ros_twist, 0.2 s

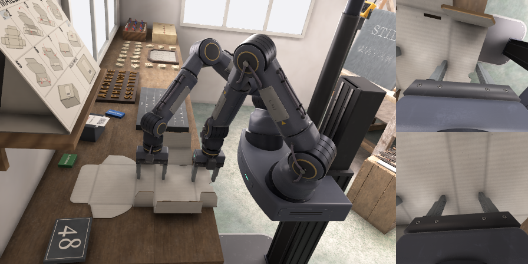R 522 0 865, 0 0 -100, 100 0 0, 80. L 325 5 862, 7 1 -100, -99 -11 -7, 70. Base. Camera 523 842 1584, -15 -84 -52, -99 10 12

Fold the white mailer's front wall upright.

right_twist: {linear: {x: -0.001, y: 0.000, z: -0.023}, angular: {x: 0.00, y: 0.00, z: 0.00}}
right_gripper: {position: 0.080}
left_twist: {linear: {x: 0.035, y: 0.002, z: 0.001}, angular: {x: -0.05, y: -0.01, z: 0.00}}
left_gripper: {position: 0.070}
cmd_vel: {linear: {x: 0.000, y: 0.000}, angular: {z: 0.00}}
